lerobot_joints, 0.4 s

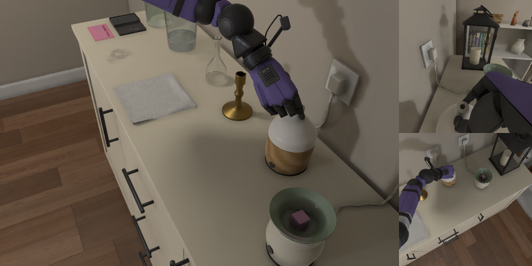R joints 35 22 56 31 -32 56, 457 -449 164, 53 -16 -83, -29 -96 0, 5, tips 16 28 121, 16 63 122, 7 32 70, -8 29 64, -17 31 56. Torso joints 515. Camera -24 -915 670, 33 66 -67, 89 -45 1
{"j1.pos": 34.6, "j2.pos": 21.9, "j3.pos": 56.4, "j4.pos": 30.9, "j5.pos": -31.9, "j6.pos": 56.0, "grip.pos": 5, "thumb_x.pos": 15.7, "thumb_y.pos": 28.0, "thumb_z.pos": 121.2, "index_x.pos": 15.6, "index_y.pos": 63.4, "index_z.pos": 122.4, "middle_x.pos": 7.0, "middle_y.pos": 32.4, "middle_z.pos": 70.3, "ring_x.pos": -8.2, "ring_y.pos": 28.8, "ring_z.pos": 64.5, "little_x.pos": -17.1, "little_y.pos": 31.3, "little_z.pos": 56.0, "t1.pos": 515.3}

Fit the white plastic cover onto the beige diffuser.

{"j1.pos": 34.6, "j2.pos": 22.3, "j3.pos": 56.0, "j4.pos": 31.1, "j5.pos": -32.4, "j6.pos": 55.7, "grip.pos": 8, "thumb_x.pos": 15.6, "thumb_y.pos": 25.7, "thumb_z.pos": 121.4, "index_x.pos": 15.6, "index_y.pos": 65.8, "index_z.pos": 122.4, "middle_x.pos": 7.0, "middle_y.pos": 32.0, "middle_z.pos": 70.9, "ring_x.pos": -8.2, "ring_y.pos": 28.8, "ring_z.pos": 65.5, "little_x.pos": -16.2, "little_y.pos": 31.1, "little_z.pos": 57.1, "t1.pos": 514.8}
